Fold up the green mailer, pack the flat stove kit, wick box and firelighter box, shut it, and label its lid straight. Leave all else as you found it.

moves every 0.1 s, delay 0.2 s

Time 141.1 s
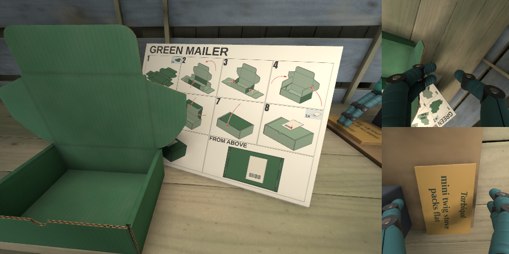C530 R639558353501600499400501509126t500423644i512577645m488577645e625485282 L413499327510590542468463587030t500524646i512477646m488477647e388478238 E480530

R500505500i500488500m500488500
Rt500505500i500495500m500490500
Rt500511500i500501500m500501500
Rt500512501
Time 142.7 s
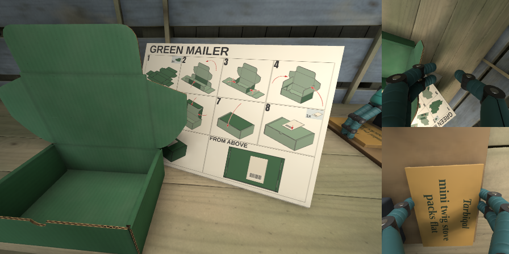C530 R638563349501600500400501509104t500440647i512561646m488561646e629486277 L413499327510590542468463587030t500524646i512477646m488477647e388478238 E480530

hold
R500501499
Rt500520502i500481501m500481501
Rt500507501i500494501m500494501
R500502499t500499500i500501500m500501500
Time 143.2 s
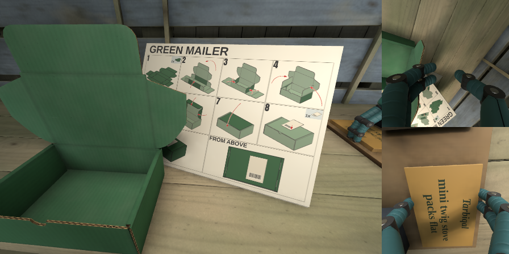C530 R638563345501600500400501509104t500438646i512560647m488559646e631484274 L413499327510590542468463587030t500524646i512477646m488477647e388478238 E480530

Rt500498500i500503500m500502500
Rt500498500i500504500m500504500
Rt500497500i500505500m500504500
Rt500495500i500510500m500510500
Rt500493500i500510500m500509500
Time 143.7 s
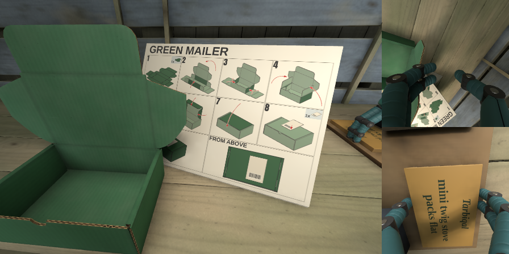C530 R639563345501600499400501509110t500435646i512563647m488563646e631484274 L413499327510590542468463587030t500524646i512477646m488477647e388478238 E480530

Rt500493499i500506500m500504500
Rt500494498i500499500
R500500501
R501500507m500499500
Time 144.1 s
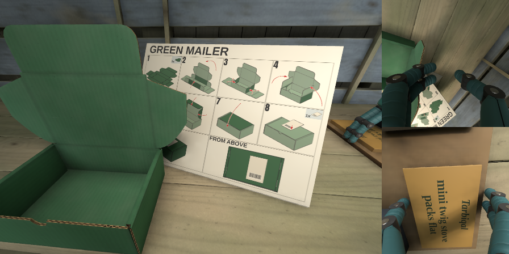C530 R638564345501600499400501509126t500428646i512573646m488571646e631484274 L413499327510590542468463587030t500524646i512477646m488477647e388478238 E480530

R501500513t500501500
R501500515t500503501
R501499514t500503501
R501499509
